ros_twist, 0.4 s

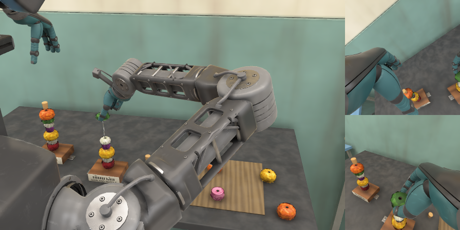R 562 -3 226, -8 49 -87, 98 18 1, 21, tips 16 20 124, 15 68 126, 6 43 68, -10 41 61. L 545 149 414, 0 0 -100, -100 0 0, 96, tips 15 12 123, 21 -106 124, 4 -106 125, -13 -107 122. Base. Camera -303 -411 681, 88 19 -44, 21 -98 -1

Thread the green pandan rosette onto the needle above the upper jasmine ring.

right_twist: {linear: {x: 0.001, y: 0.001, z: -0.046}, angular: {x: 0.00, y: 0.00, z: 0.00}}
right_gripper: {position: 0.006}
right_thumb: {thumb_x: 0.004, thumb_y: 0.003, thumb_z: 0.000}
right_index: {index_x: -0.001, index_y: 0.003, index_z: 0.000}
right_middle: {middle_x: 0.000, middle_y: 0.000, middle_z: 0.000}
right_ring: {ring_x: 0.000, ring_y: 0.000, ring_z: 0.000}
left_twist: {linear: {x: 0.000, y: 0.000, z: 0.000}, angular: {x: 0.00, y: 0.00, z: 0.00}}
left_gripper: {position: 0.096}
left_thumb: {thumb_x: 0.000, thumb_y: 0.000, thumb_z: 0.000}
left_index: {index_x: 0.000, index_y: 0.000, index_z: 0.000}
left_middle: {middle_x: 0.000, middle_y: 0.000, middle_z: 0.000}
left_ring: {ring_x: 0.000, ring_y: 0.000, ring_z: 0.000}
cmd_vel: {linear: {x: 0.000, y: 0.000}, angular: {z: 0.000}}
